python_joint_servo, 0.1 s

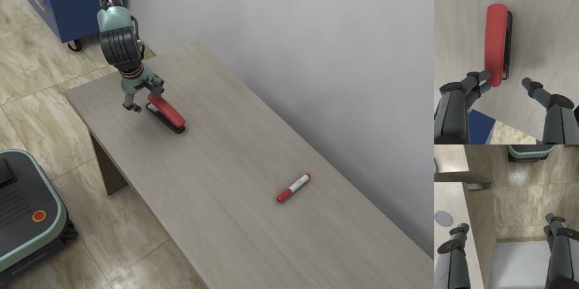R joints 27 0 87 0 -115 -90, 544 -237 913, 0 0 -100, 0 100 0, 126, tips 0 -75 146, 12 74 147, -12 74 147. L joints -35 67 109 41 -73 125, 283 533 819, -4 29 -96, 15 -94 -30, 52, tips 0 35 145, 12 -35 147, -12 -34 146. Torso joints 766. Camera 803 208 1504, -34 47 -81, 64 75 17
right.servo_j([0.476, 0.001, 1.525, 0.000, -2.001, -1.570])
right.gripper.move(0.126)
right.move_thumb(0.000, -0.075, 0.146)
right.move_index(0.012, 0.074, 0.147)
right.move_middle(-0.012, 0.074, 0.147)
left.servo_j([-0.615, 1.177, 1.908, 0.721, -1.271, 2.183])
left.gripper.move(0.052)
left.move_thumb(0.000, 0.035, 0.145)
left.move_index(0.012, -0.035, 0.147)
left.move_middle(-0.012, -0.034, 0.146)
torso.move(0.766)

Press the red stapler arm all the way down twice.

right.servo_j([0.476, 0.000, 1.524, -0.001, -2.001, -1.571])
left.servo_j([-0.574, 1.076, 1.876, 0.658, -1.305, 2.121])
left.gripper.move(0.053)
left.move_middle(-0.012, -0.035, 0.146)
